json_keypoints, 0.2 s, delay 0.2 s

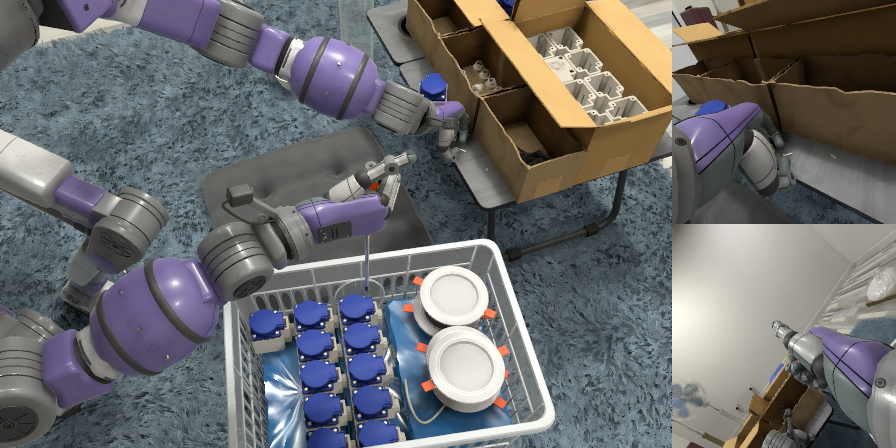R 545 253 578, -9 100 0, 100 9 0, 0, tips 66 95 79, 22 43 69, 5 43 69, -12 40 67. L 569 571 271, 38 2 -93, 1 -100 -2, 6, tips 17 -32 106, 18 -62 107, 7 -44 74, -10 -40 66. Camera 751 -225 1166, -29 50 -82, 89 44 -4
{"right": {"points": [555.3, 133.5, 578.1, 534.9, 252.2, 578.4, 554.8, 254.0, 578.4], "thumb": [66.4, 95.0, 79.2], "index": [22.3, 43.0, 69.1], "middle": [5.0, 43.0, 68.8], "ring": [-11.8, 40.4, 66.5]}, "left": {"points": [524.0, 567.9, 382.4, 569.3, 557.4, 271.0, 569.1, 583.8, 271.5], "thumb": [17.3, -31.5, 106.4], "index": [18.1, -61.8, 107.5], "middle": [6.6, -44.0, 74.2], "ring": [-9.7, -40.2, 66.2]}}

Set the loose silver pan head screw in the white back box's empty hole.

{"right": {"points": [555.1, 133.7, 578.4, 534.8, 252.4, 578.5, 554.7, 254.1, 578.5], "thumb": [64.0, 96.0, 79.4], "index": [22.6, 44.4, 66.0], "middle": [5.6, 44.6, 64.4], "ring": [-11.9, 40.9, 63.7]}, "left": {"points": [519.7, 569.0, 378.9, 568.7, 558.2, 269.1, 569.2, 584.6, 269.9], "thumb": [18.1, -31.9, 106.3], "index": [18.1, -61.7, 107.4], "middle": [6.5, -44.0, 74.3], "ring": [-9.7, -40.2, 66.3]}}
